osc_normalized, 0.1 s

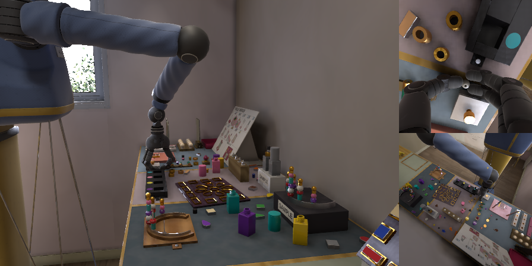R 537 7 2, 1 0 -100, -98 -18 -1, 6, tips 0 -16 158, 15 10 159, -15 15 159. Camera 384 -1392 393, 24 96 -15, 97 -24 -1

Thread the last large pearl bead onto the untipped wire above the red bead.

[0.000, -0.001, 0.033, 0.000, 0.000, 0.000, 0.94, 0.000, 0.000, 0.000, 0.000, -0.007, -0.001, 0.000, 0.000, 0.000]
